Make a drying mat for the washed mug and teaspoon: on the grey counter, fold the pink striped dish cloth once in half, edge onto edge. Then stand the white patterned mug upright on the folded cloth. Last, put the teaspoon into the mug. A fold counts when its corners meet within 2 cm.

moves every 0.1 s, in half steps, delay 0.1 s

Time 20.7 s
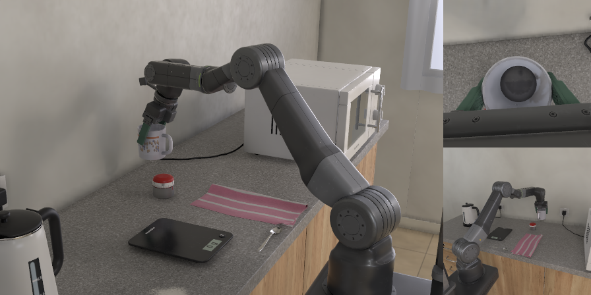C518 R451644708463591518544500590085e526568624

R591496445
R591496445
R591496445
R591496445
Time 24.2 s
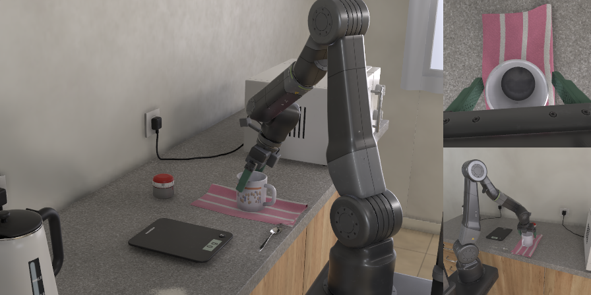C518 R522660666464591518544500590106e565539595

R503446470497518499500
R503474467495530498487
R503492462493534499500
R503498458493534499494
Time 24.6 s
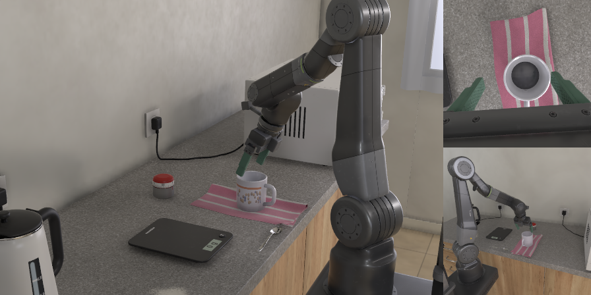C518 R522649660467592520555501583094e572536583

R504502455495534498500
R505504453495536498494
R506506450492536497500
R504506451492536497494
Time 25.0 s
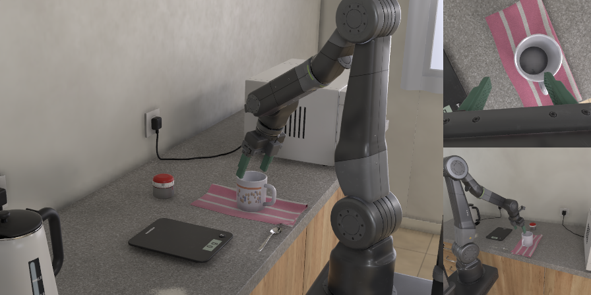C518 R523649651474593524575504566082e576535576

R505506453493536499500
R507506452493534499494
R506504450495534498500
R504504451495536498494
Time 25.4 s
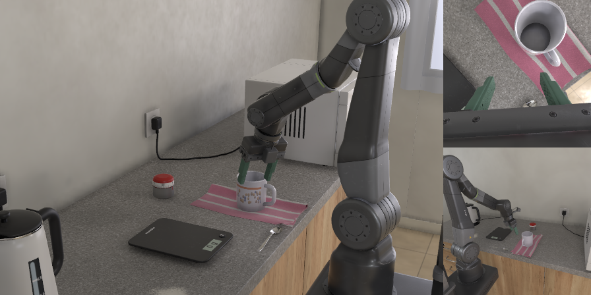C518 R524650640482595525590506543070e580534572

R504506451492536497500
R504506451492536497494
R506504450493534499500
R506504450493534499494
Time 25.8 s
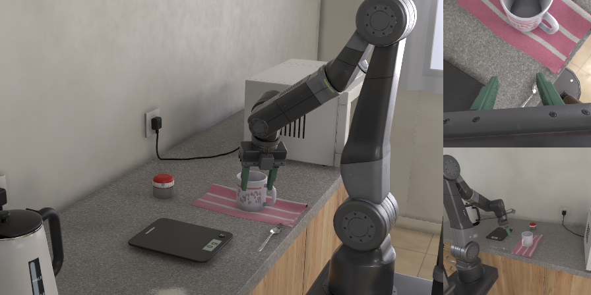C518 R525651629491597524598505517058e583534569

R506506450492536497500
R504506451492536497494
R504504451493534499500
R504504451493534499494
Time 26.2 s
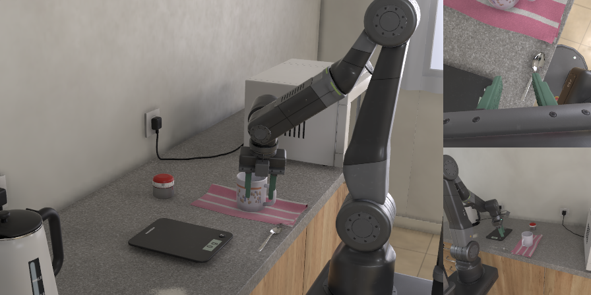C518 R527652618498598521599504490046e586534569

R504504451493534499500
R503504453493534499497
R503504458493528499500
R503504467495522498500
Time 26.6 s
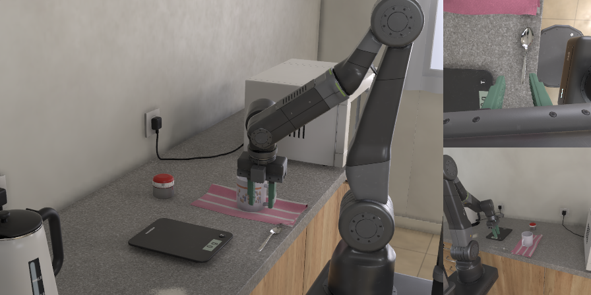C518 R527653608504599516594502465037e588534569

R502504477496516497500
R500502487497510499500
R499500494
hold
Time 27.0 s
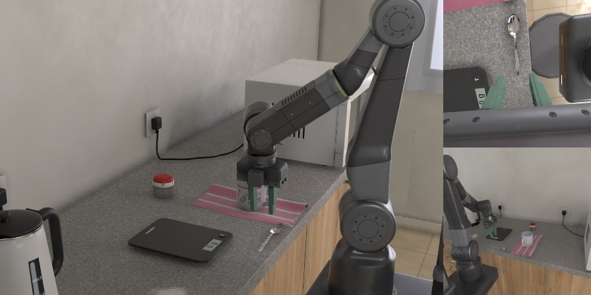C518 R528654602507599513588500453037e587534569

hold
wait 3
R501500502
hold
hold
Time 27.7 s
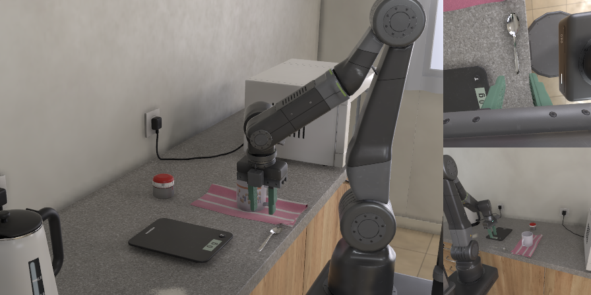C518 R528654602507599512588500453037e588534569

hold
R502522504500502500496
R504548507500500500494
R505564511
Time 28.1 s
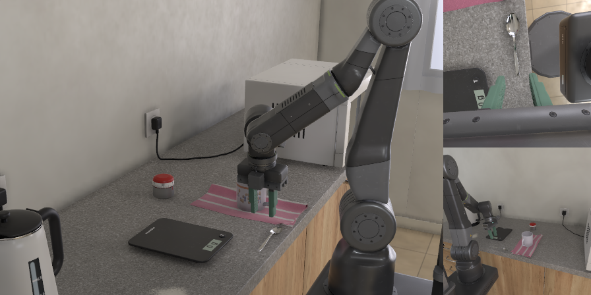C518 R528657603507599512588500452037e586534569

R505570511500500500500
R505566509
R503556505
R501540502
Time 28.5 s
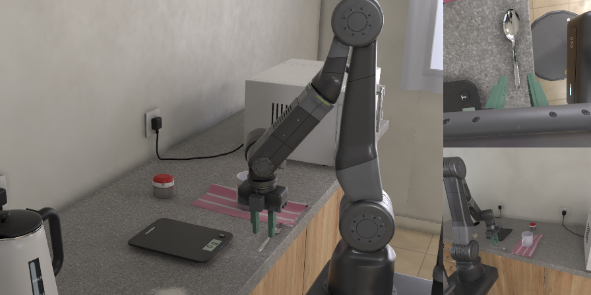C518 R529672605507599512588499453031e569535573

R500528500
R502522499
R500518500
R500510500
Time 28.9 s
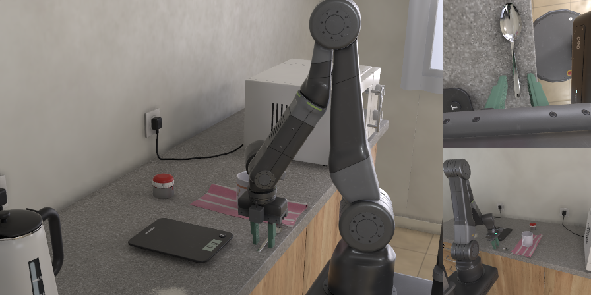C518 R529678605507599512588500452031e558537575

hold
hold
R500500500500500500469
hold
hold
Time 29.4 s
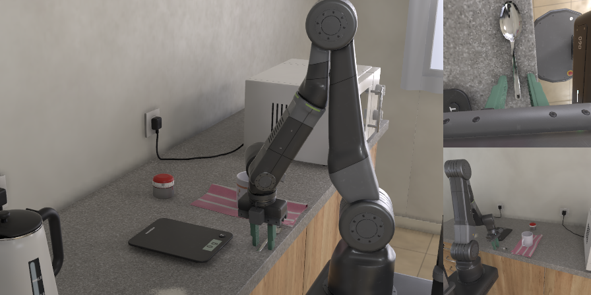C518 R529679605507599512588500453031e557537575

hold
hold
hold
R503498501
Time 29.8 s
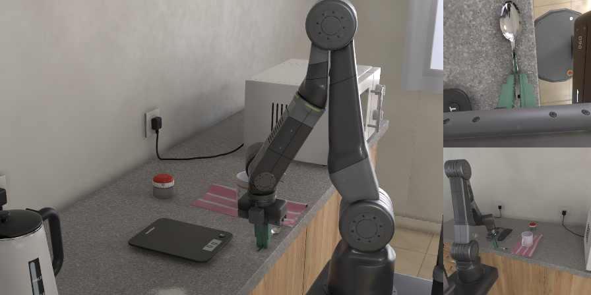C518 R529679605507599512588500453007e557537575

R503482501
R500464500
R500456500
R500456500
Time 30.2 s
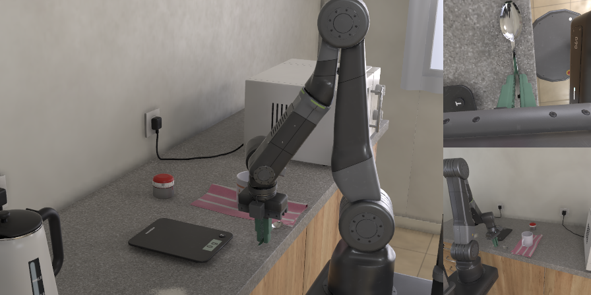C518 R529674605506599512588500453007e562536574

R502462499
R500472500
R500486500
hold
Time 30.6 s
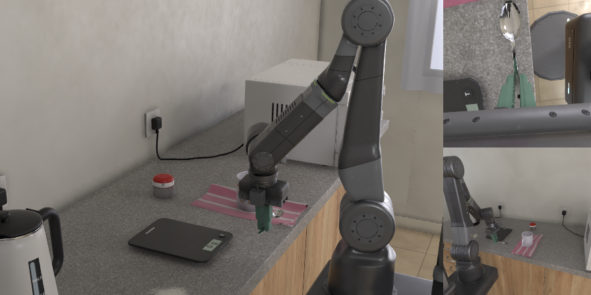C518 R529667605507599512588500453007e573535572

hold
R497478513494502505500
R493454526487504509500
R489432537480504514500
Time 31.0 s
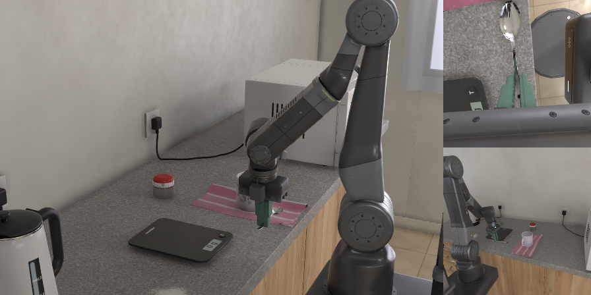C518 R529663607504600509588501452007e576534571

R488420542477506516500
R486414547475506517500
R485416550473506518500
R483424556471506519500
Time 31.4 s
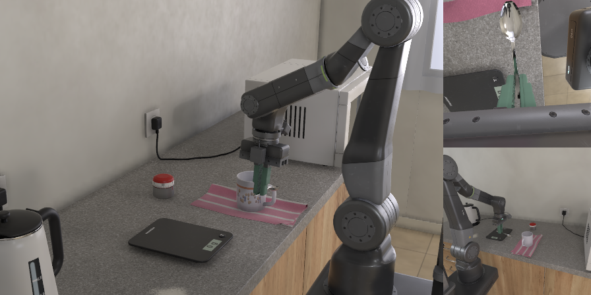C518 R526646616491599491585503448007e585534568

R484434557471506519500
R485448555472506521500
R485462550472508521500
R486472547471508519500
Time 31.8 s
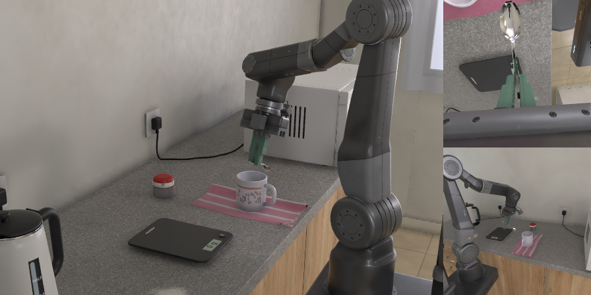C518 R523632628475592471582504443007e580534573

R486478547471506519500
R486484547472506521500
R485490550472508521500
R485492550472508521500
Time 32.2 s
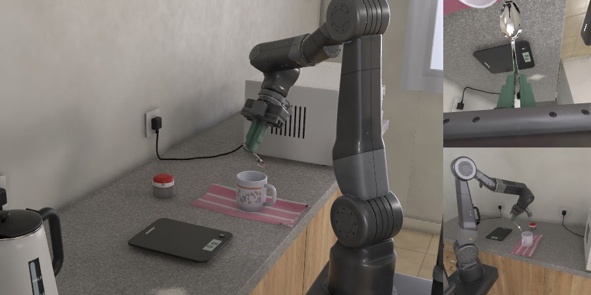C518 R520628639460579454578503438007e572536587

R486492552472508521500
R487492549472506521500
R487496545473506518500
R491506536480506514500
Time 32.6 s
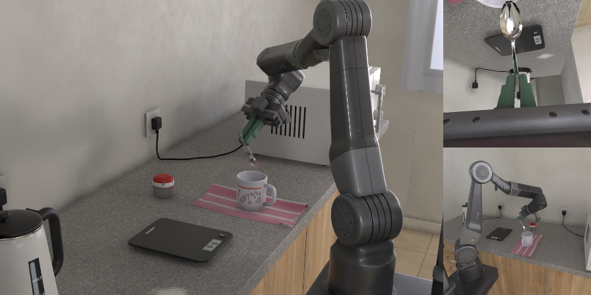C518 R516626651446560441574501433007e568541605

R495520525488504511500
R496536511494502505500
R499550503
R506556504
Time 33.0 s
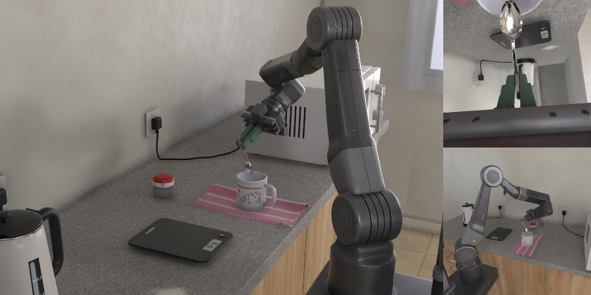C518 R515632656441551438573500431007e566546617

R512558510
R513560512
R513556509
R511546508
